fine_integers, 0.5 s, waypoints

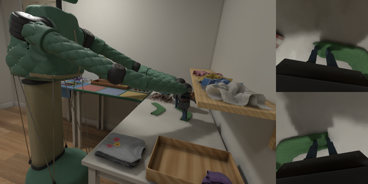R 971 190 795, 13 -3 -99, -20 -98 0, 30. L 907 418 794, 5 3 -100, 67 -74 1, 27. Base. Camera 931 -849 1213, -29 92 -25, 94 32 8
97121,18966,79517,31008,-3175,2088,3026,90682,41767,79434,-29146,-11266,-862,2696,0,0,0

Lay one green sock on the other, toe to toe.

97329,19709,79190,30981,-3153,2051,1020,91261,41248,79203,-29123,-11246,-751,1118,1,0,2
